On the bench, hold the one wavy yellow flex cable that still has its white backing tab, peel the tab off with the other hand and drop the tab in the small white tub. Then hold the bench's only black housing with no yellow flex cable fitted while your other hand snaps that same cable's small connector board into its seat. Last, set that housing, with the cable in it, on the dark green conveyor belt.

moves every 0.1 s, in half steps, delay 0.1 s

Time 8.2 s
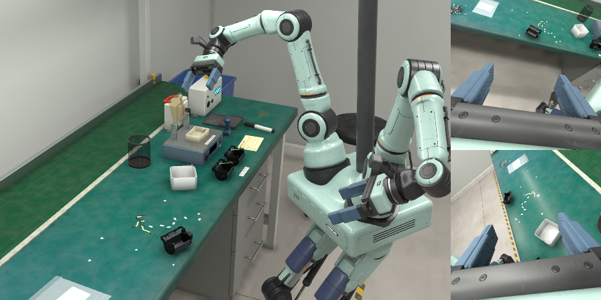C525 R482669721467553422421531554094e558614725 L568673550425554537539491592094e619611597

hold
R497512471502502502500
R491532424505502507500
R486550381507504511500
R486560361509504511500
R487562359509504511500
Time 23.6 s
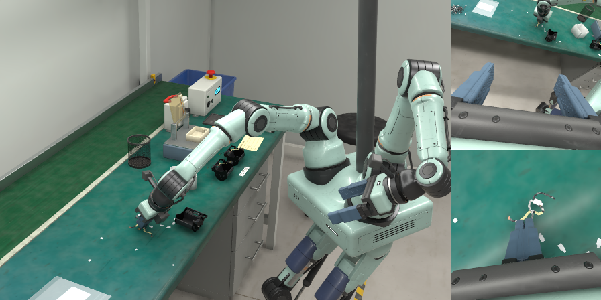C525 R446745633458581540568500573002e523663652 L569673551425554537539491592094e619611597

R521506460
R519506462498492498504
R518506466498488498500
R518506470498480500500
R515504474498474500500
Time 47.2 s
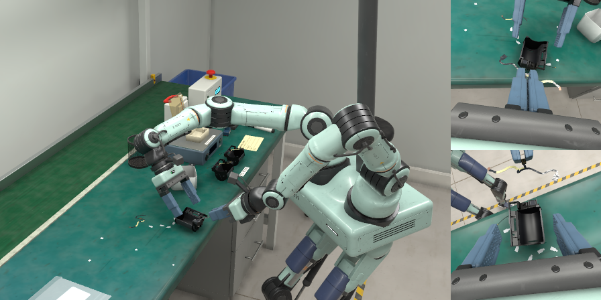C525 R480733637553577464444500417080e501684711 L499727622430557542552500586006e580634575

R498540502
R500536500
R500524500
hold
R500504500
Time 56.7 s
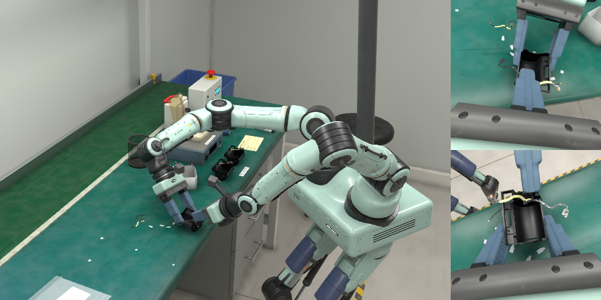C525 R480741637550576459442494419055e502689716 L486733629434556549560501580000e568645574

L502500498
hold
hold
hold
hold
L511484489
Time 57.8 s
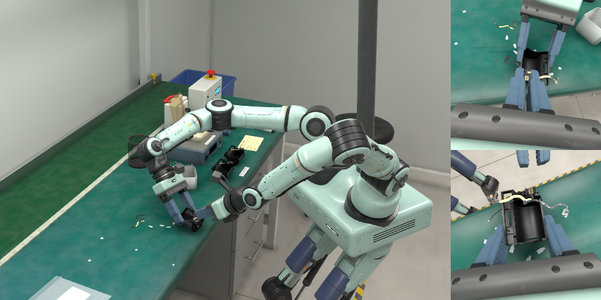C525 R480741637550576459442494419055e502689716 L489728624435559548560500580010e575642571

L510480469497500494500
R500488500 L508470451495498493510
R500462502502500498500 L509452423491496491500
R500440504502508498500 L516436399490496487520
R493436507502524498500 L523428392490498485500
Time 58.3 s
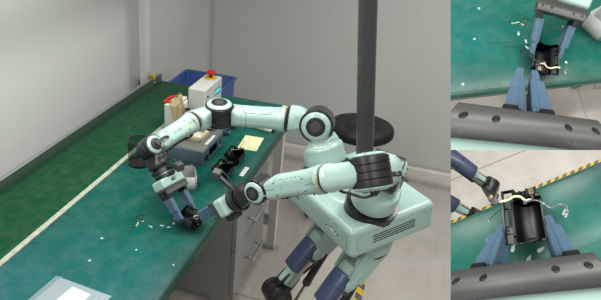C525 R480738637550576459442495419055e502688716 L491721613438564544558501581010e587653556

R486446512500544498500 L523438410492500485500
R478458517500562496500 L515460443
R473468521500574496500
R469472522500580498500
R467474522500582498500
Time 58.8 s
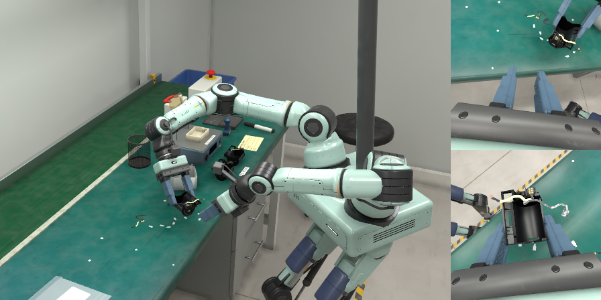C525 R476728640533576444416497446055e505679728 L495712599443571541558500581030e598658550

R467474522500582498500
R467476524500582498500
R469476526500582498500
R468478528498582498500
R468476528498582498500
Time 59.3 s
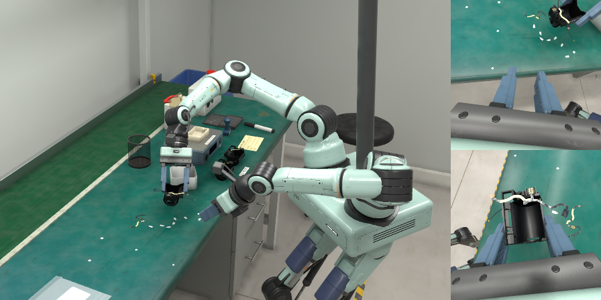C525 R469722646496576436400498504055e515664741 L495712599443571541558500581030e598658550

R468478528498582498500e556362456
R471478527498580498500e558356422
R473480527498574498500e558368406
R477480525498564498500e551398409
R481482524498554500500e544424419
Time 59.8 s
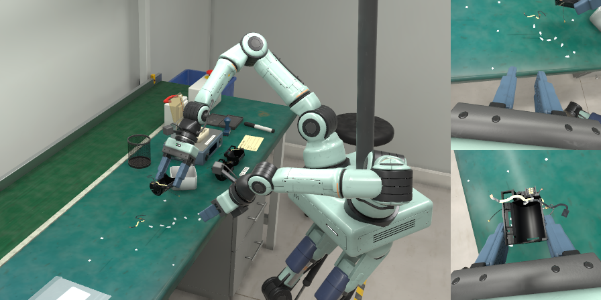C525 R463719651463576447418500558055e526637732 L495712599443571541558500581030e598657550

R483484520498548500500e537440426
R485486520498546500500e532452431
R485486520498544498500e526466449
R485486520498544498500e516480470
R485488520498546500500
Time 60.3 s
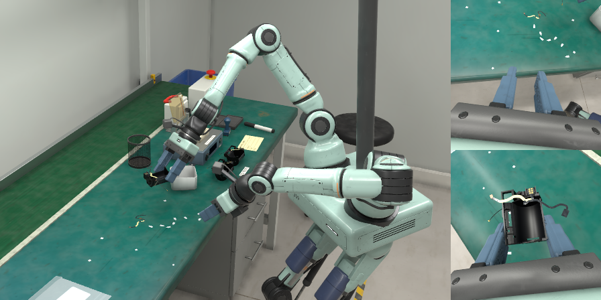C525 R460715655447576462442501582055e534624716 L495712599443571541558500581030e598657550

R483484524498554500500
R481482528498566500500
R473480537498576500500
R468484545498582500500
R459486554498570500500
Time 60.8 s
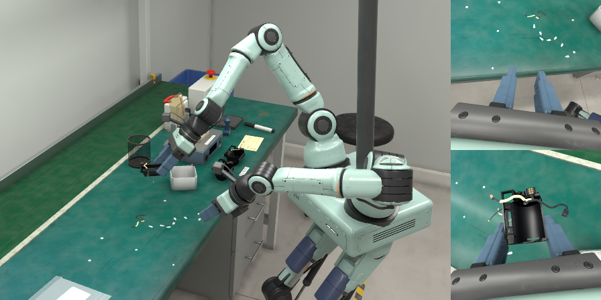C525 R455712662436576488484502599055e535622713 L495712599443571541558500581030e598657550

R451490559498554500500
R437492569500532500500
R425496574500516500500
R414498582
R405500587
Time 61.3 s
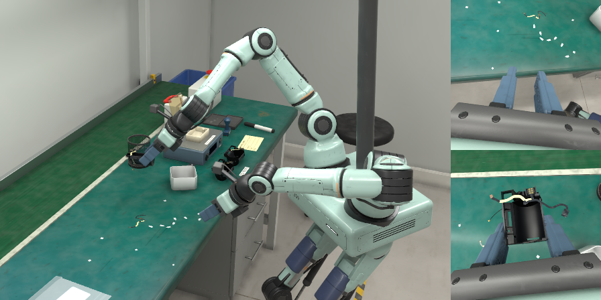C525 R443710675436576507515503599055e530625711 L495712599443571541558500581030e598657550

R401502591
R398500593
R398502593e458554533
R398500593
R398504593
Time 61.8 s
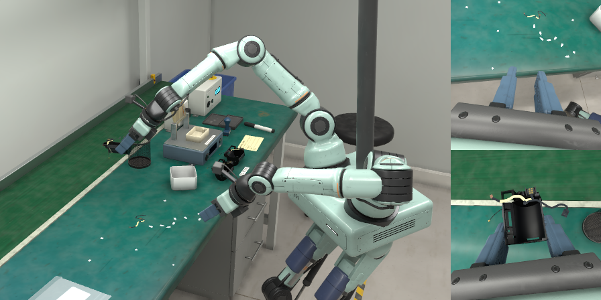C525 R422710694436576507515503599055e523633716 L495712599443571541558500581030e598657550

R401504591
R405518583
R413534572
R423562557
R434586545
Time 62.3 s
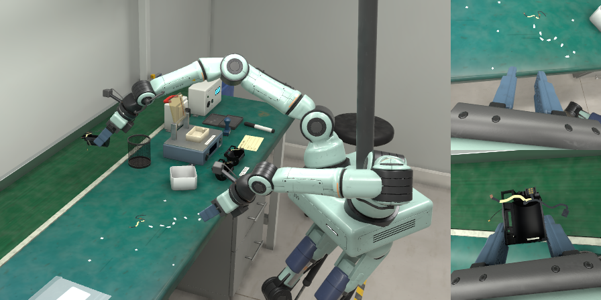C525 R401714712436576507515503599055e512651721 L495712599443571541558500581030e598657550

R444602532
R451608520
R466596512
R481576504
R492546501
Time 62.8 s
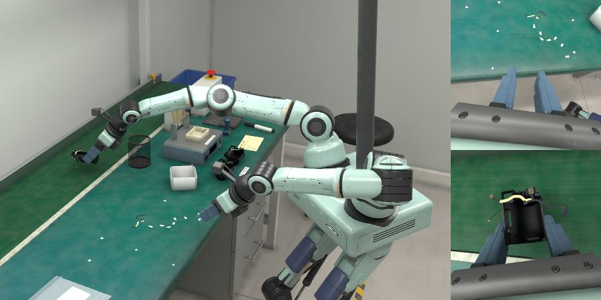C525 R391735718436576507515503599055e503677718 L495712599443571541558500581030e598657550

hold
R500508498
hold
hold
hold
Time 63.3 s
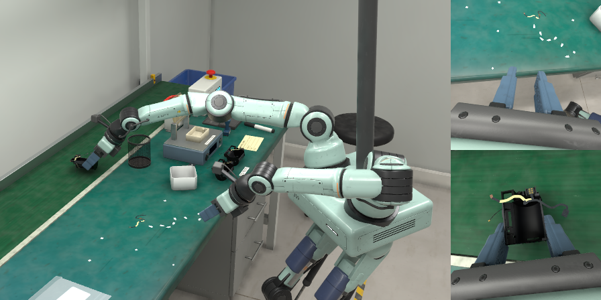C525 R391739718435576507515503599055e502682716 L495712599443571541558500581030e598657550

hold
R500504500
R500508500
R500512500
R500512500
R500512500
R500512500
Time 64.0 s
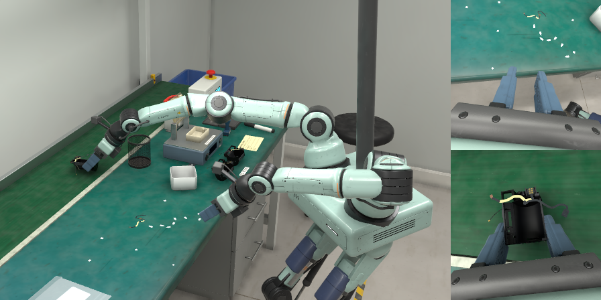C525 R391741718436576507515503599055e502682716 L495712599443571541558500581030e598657550

R500500500
hold
hold
hold
hold
